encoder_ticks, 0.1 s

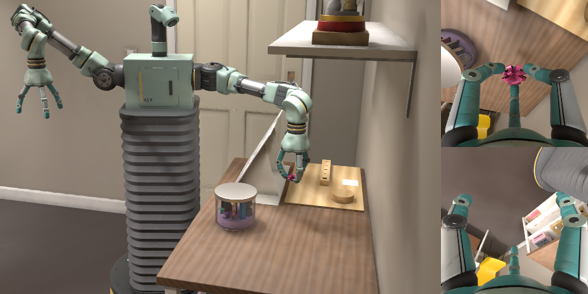R joints -8 129 12 118 -80 88 94, 355 -382 328, 0 0 -100, 0 100 0, 142, tips 0 -82 147, 71 41 147, -71 41 147. L joints 78 56 -68 67 -144 122 94, 547 492 159, 0 1 -100, -61 79 1, 39, tips 0 26 146, 23 -13 146, -26 -15 146. Torso joints 372. Base. Camera 1986 242 730, -95 1 -31, 0 100 1
1957,3517,2182,3389,1137,3050,3117,142,0,-82,147,71,41,147,-71,41,147,2939,2683,1276,2805,414,3438,3116,39,0,26,146,23,-13,146,-26,-15,146,372,0,0,2048

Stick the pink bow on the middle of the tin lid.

1958,3516,2182,3390,1137,3050,3117,142,0,-82,147,71,41,147,-71,41,147,2941,2614,1278,2830,400,3449,3188,24,0,16,142,10,-6,141,-11,-6,140,372,0,0,2048
